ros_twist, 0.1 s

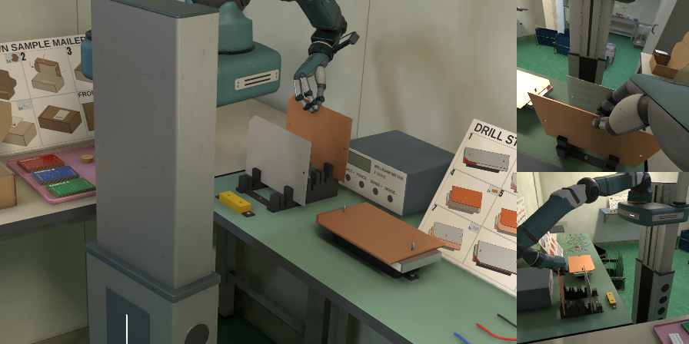R 533 140 209, -15 -50 -85, -97 23 4, 0, tips 15 43 124, 21 53 125, 4 54 125. Base. Camera -1028 -1142 849, 67 63 -38, 70 -72 5

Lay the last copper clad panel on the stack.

twist: {linear: {x: 0.001, y: -0.002, z: 0.014}, angular: {x: 0.00, y: 0.00, z: 0.00}}
gripper: {position: 0.000}
thumb: {thumb_x: 0.000, thumb_y: 0.000, thumb_z: 0.000}
index: {index_x: 0.000, index_y: 0.000, index_z: 0.000}
middle: {middle_x: 0.000, middle_y: 0.000, middle_z: 0.000}
cmd_vel: {linear: {x: 0.000, y: 0.000}, angular: {z: 0.00}}
